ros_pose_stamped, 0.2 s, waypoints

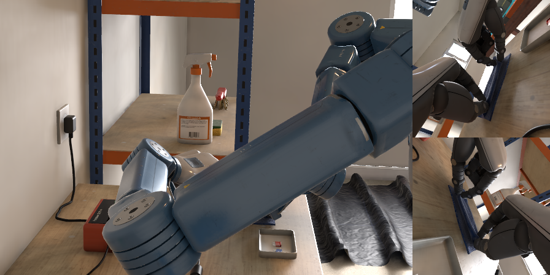R 573 37 27, 37 -44 -82, 92 2 40, 0, tips 22 66 175, 22 89 178, 9 64 89, -14 61 79, -31 59 72. L 675 145 29, 37 -43 -82, 16 90 -40, 0, tips 22 -65 175, 22 -85 178, 9 -64 89, -14 -61 80, -31 -59 72. Camera -475 1171 589, 73 -64 -24, -66 -75 3
right_pose: {position: {x: 0.5728, y: 0.0373, z: 0.0267}, orientation: {x: 0.700, y: 0.648, z: -0.016, w: 0.300}}
right_gripper: {position: 0.0000}
right_thumb: {thumb_x: 0.0220, thumb_y: 0.0657, thumb_z: 0.1750}
right_index: {index_x: 0.0220, index_y: 0.0891, index_z: 0.1782}
right_middle: {middle_x: 0.0095, middle_y: 0.0639, middle_z: 0.0889}
right_ring: {ring_x: -0.0142, ring_y: 0.0609, ring_z: 0.0792}
right_little: {little_x: -0.0311, little_y: 0.0592, little_z: 0.0719}
left_pose: {position: {x: 0.6746, y: 0.1447, z: 0.0288}, orientation: {x: 0.035, y: 0.953, z: -0.220, w: 0.204}}
left_gripper: {position: 0.0000}
left_thumb: {thumb_x: 0.0217, thumb_y: -0.0654, thumb_z: 0.1750}
left_index: {index_x: 0.0221, index_y: -0.0851, index_z: 0.1779}
left_middle: {middle_x: 0.0094, middle_y: -0.0642, middle_z: 0.0888}
left_ring: {ring_x: -0.0142, ring_y: -0.0608, ring_z: 0.0796}
left_little: {little_x: -0.0313, little_y: -0.0593, little_z: 0.0721}

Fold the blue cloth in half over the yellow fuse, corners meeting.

right_pose: {position: {x: 0.5725, y: 0.0369, z: 0.0297}, orientation: {x: 0.701, y: 0.647, z: -0.017, w: 0.300}}
right_gripper: {position: 0.0002}
right_thumb: {thumb_x: 0.0231, thumb_y: 0.0759, thumb_z: 0.1711}
right_index: {index_x: 0.0241, index_y: 0.0746, index_z: 0.1740}
right_middle: {middle_x: 0.0094, middle_y: 0.0634, middle_z: 0.0892}
right_ring: {ring_x: -0.0143, ring_y: 0.0610, ring_z: 0.0791}
right_little: {little_x: -0.0304, little_y: 0.0589, little_z: 0.0724}
left_pose: {position: {x: 0.6751, y: 0.1437, z: 0.0315}, orientation: {x: 0.036, y: 0.954, z: -0.219, w: 0.203}}
left_thumb: {thumb_x: 0.0224, thumb_y: -0.0748, thumb_z: 0.1716}
left_index: {index_x: 0.0240, index_y: -0.0714, index_z: 0.1734}
left_middle: {middle_x: 0.0093, middle_y: -0.0643, middle_z: 0.0889}
left_ring: {ring_x: -0.0146, ring_y: -0.0608, ring_z: 0.0796}
left_little: {little_x: -0.0308, little_y: -0.0593, little_z: 0.0721}
